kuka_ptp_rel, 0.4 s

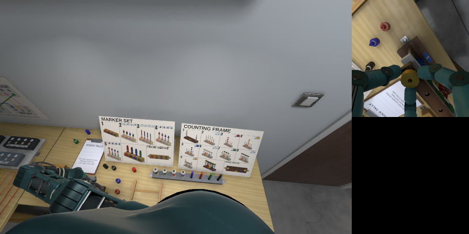R joints -94 51 28 -26 -111 -41, 90 486 955, 1 0 -100, -69 73 -1, 28, tips 0 -24 151, 18 10 150, -20 11 151. Torso joints 818. Base. Head 25 52. Camera 98 32 1706, 56 26 -79, 42 -91 0

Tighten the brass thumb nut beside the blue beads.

PTP_REL {A1 -2.46, A2 -12.45, A3 25.45, A4 -12.74, A5 6.51, A6 -35.12}
GRIP(29.0)
